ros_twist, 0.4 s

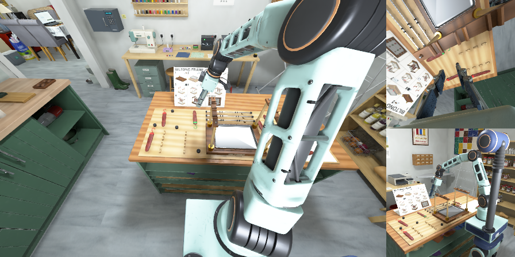R 567 118 276, 17 28 -95, -97 21 -11, 36. Base. Camera -3 138 717, 65 2 -76, 3 -100 0

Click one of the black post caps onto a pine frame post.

twist: {linear: {x: 0.031, y: 0.184, z: -0.196}, angular: {x: -0.06, y: 0.15, z: -0.08}}
gripper: {position: 0.036}
cmd_vel: {linear: {x: 0.000, y: 0.000}, angular: {z: 0.000}}
